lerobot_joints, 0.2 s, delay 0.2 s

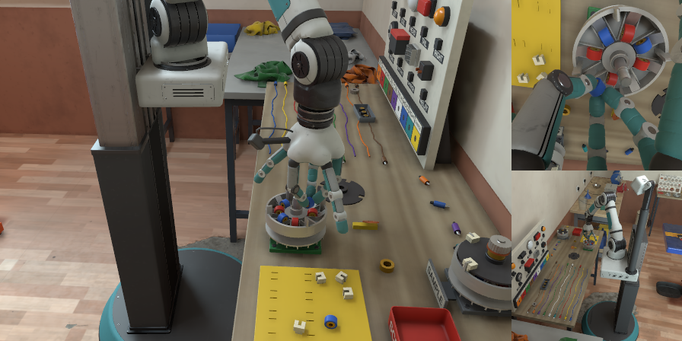R joints 57 29 108 0 43 -98, 339 -428 118, 0 0 -100, 76 65 0, 11, tips 0 -13 147, 102 -33 138, 8 11 147, -7 11 147, -102 -33 138. Torso joints 729. Base. Camera 235 -1089 565, 1 86 -51, 100 -1 0
{"j1.pos": 57.0, "j2.pos": 28.9, "j3.pos": 107.7, "j4.pos": 0.1, "j5.pos": 43.3, "j6.pos": -97.8, "grip.pos": 7, "thumb_x.pos": 0.0, "thumb_y.pos": -13.4, "thumb_z.pos": 146.9, "index_x.pos": 102.2, "index_y.pos": -33.0, "index_z.pos": 137.7, "middle_x.pos": 8.1, "middle_y.pos": 11.2, "middle_z.pos": 147.3, "ring_x.pos": -7.4, "ring_y.pos": 10.5, "ring_z.pos": 146.8, "little_x.pos": -102.4, "little_y.pos": -33.3, "little_z.pos": 137.6, "t1.pos": 728.7, "forward.pos": 0.0, "left.pos": 0.0, "turn_left.pos": 0.0}

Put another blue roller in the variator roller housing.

{"j1.pos": 56.6, "j2.pos": 32.0, "j3.pos": 108.2, "j4.pos": 0.2, "j5.pos": 39.8, "j6.pos": -98.0, "grip.pos": 0, "thumb_x.pos": 0.0, "thumb_y.pos": -8.6, "thumb_z.pos": 144.4, "index_x.pos": 101.4, "index_y.pos": -33.0, "index_z.pos": 138.5, "middle_x.pos": 6.8, "middle_y.pos": 7.3, "middle_z.pos": 145.9, "ring_x.pos": -5.5, "ring_y.pos": 7.2, "ring_z.pos": 145.1, "little_x.pos": -102.3, "little_y.pos": -33.5, "little_z.pos": 137.6, "t1.pos": 728.8, "forward.pos": 0.0, "left.pos": 0.0, "turn_left.pos": 0.0}
